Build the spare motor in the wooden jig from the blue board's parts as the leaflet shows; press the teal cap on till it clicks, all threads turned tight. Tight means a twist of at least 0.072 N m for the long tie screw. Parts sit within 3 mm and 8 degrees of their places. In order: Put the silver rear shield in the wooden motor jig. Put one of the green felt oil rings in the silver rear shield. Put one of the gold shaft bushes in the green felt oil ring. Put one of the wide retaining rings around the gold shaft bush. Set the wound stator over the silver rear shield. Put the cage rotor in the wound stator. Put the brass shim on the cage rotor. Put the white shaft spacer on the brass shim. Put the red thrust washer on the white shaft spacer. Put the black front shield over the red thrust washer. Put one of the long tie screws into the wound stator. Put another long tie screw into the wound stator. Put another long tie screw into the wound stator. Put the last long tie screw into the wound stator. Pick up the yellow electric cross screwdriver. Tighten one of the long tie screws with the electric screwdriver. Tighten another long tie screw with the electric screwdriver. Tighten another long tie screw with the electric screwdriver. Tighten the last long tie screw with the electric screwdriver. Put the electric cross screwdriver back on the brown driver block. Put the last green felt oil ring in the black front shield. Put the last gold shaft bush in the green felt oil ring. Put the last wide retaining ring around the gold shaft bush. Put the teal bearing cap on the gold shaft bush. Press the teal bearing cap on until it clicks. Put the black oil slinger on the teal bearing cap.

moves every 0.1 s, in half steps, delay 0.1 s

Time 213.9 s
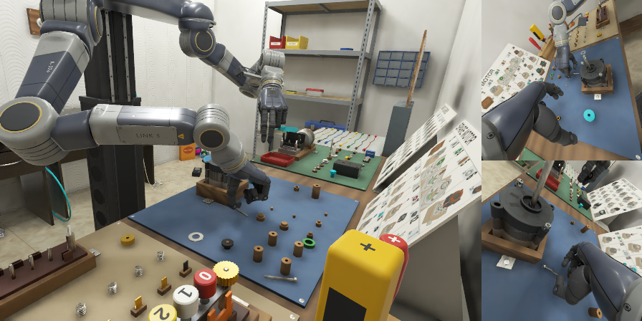C519 R503578396500600500573500568009t517530606i518564608m506543574r490541566l479539560e410531364 L517545450500600500495500600086t515504624i524403625m507403625r490460566l479461559e507515549

R498524501
R498516501
R498508501
hold
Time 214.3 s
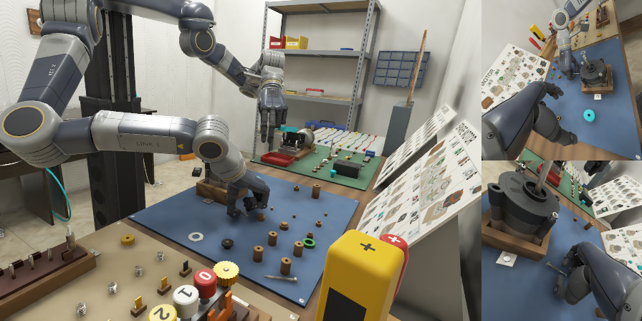C519 R503583396500600500573500568009t517530606i518564608m506543574r490541566l479539560e410533365 L517545450500600500495500600086t515504624i524403625m507403625r490460566l479461559e507515549

hold
R497498499
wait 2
Rt500504500i500496500
Rt500505500i500495500
Ri501495500
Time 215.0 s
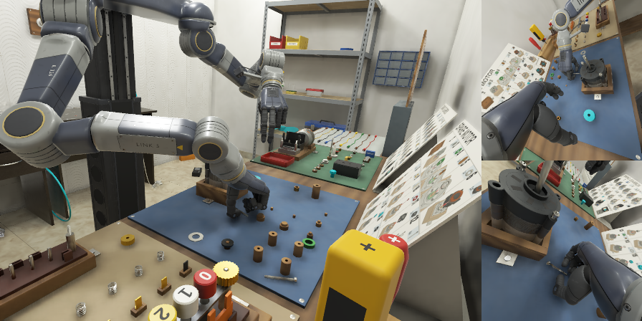C519 R503584396500600500573500568007t517531606i518563608m506543574r490541566l479539560e410533365 L516545450500600500495500600086t515504624i524403625m507403625r490460566l479461559e507515549

Ri501495500
Rt500501500i501495500
Rt500501500i500495500
Rt500502500i500495500
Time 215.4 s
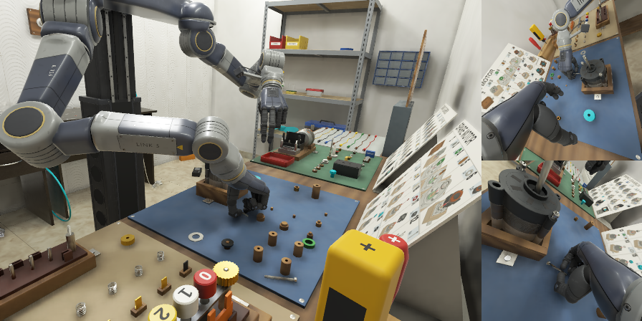C519 R503584396500600500573500568000t517535606i519557608m506543574r490541566l479539560e410533365 L516545450500600500495500600086t515504624i524403625m507403625r490460566l479461559e507515549

Rt500503500i500496500
Rt500503500
Rt500504500
Rt500500499i500498498l500501499
